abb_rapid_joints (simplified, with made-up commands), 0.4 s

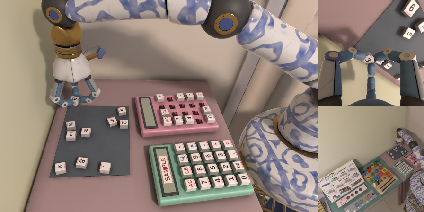R joints 9 61 -7 43 5 77 -117, 681 -126 56, 0 -1 -100, -23 97 -1, 22, tips 0 -20 132, 15 9 131, -17 11 133. Torso joints 517. Base. Camera 561 385 505, -16 -73 -67, -99 11 11
MoveAbsJ [9.0,60.9,-6.5,42.9,5.4,76.5,-116.5], v10, fine, tool0;
g_MoveTo 22.4;
Set_thumb [0.0,-20.3,132.3];
Set_index [14.9,8.5,131.3];
Set_middle [-17.1,10.5,132.8];
Set_torso [516.9];
Set_base [0.0,0.0,0.0];

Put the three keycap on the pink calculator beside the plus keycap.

MoveAbsJ [4.1,44.4,-15.4,73.8,11.9,63.6,-86.8], v400, fine, tool0;
g_MoveTo 19.8;
Set_thumb [0.0,-19.4,131.4];
Set_index [15.0,8.5,131.2];
Set_middle [-16.1,7.5,130.8];
Set_torso [515.3];
Set_base [0.1,-0.1,0.0];
